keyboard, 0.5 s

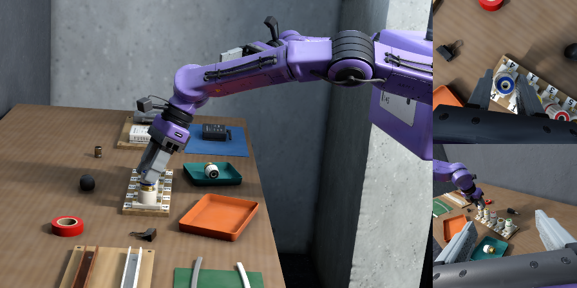R 82 347 1847, -72 16 -67, -69 -13 71, 94. L -110 522 1458, -40 90 -19, -40 1 91, 38. Camera 1412, 2 29 96, 100 -7 0

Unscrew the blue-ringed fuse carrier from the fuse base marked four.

L> d1 w1 e52
